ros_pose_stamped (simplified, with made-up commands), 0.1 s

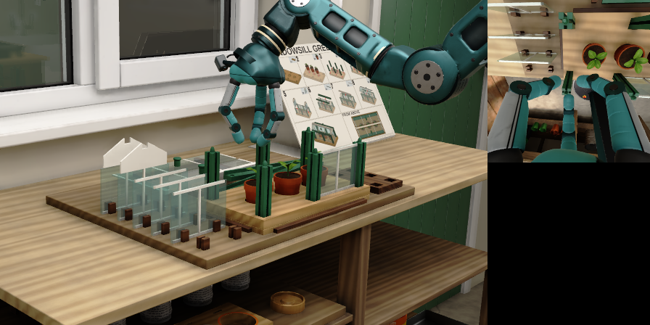R 574 -185 1080, 5 9 -99, -94 -33 -8, 29, tips 0 -22 152, 20 11 153, -20 11 152. Base. Camera 534 1150 1380, 4 -97 -25, -100 -5 3
pose: {position: {x: 0.5737, y: -0.1852, z: 1.0801}, orientation: {x: -0.816, y: 0.576, z: 0.005, w: 0.051}}
gripper: {position: 0.0287}
thumb: {thumb_x: 0.0000, thumb_y: -0.0225, thumb_z: 0.1524}
index: {index_x: 0.0199, index_y: 0.0115, index_z: 0.1528}
middle: {middle_x: -0.0195, middle_y: 0.0113, middle_z: 0.1523}
base: {forward: 0.0000, left: 0.0000, turn_left: 0.000}

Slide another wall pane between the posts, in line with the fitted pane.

pose: {position: {x: 0.6144, y: -0.1507, z: 1.0717}, orientation: {x: -0.814, y: 0.580, z: 0.000, w: 0.030}}
gripper: {position: 0.0285}
thumb: {thumb_x: 0.0000, thumb_y: -0.0233, thumb_z: 0.1524}
index: {index_x: 0.0204, index_y: 0.0119, index_z: 0.1525}
middle: {middle_x: -0.0198, middle_y: 0.0111, middle_z: 0.1525}
base: {forward: 0.0002, left: 0.0000, turn_left: 0.000}
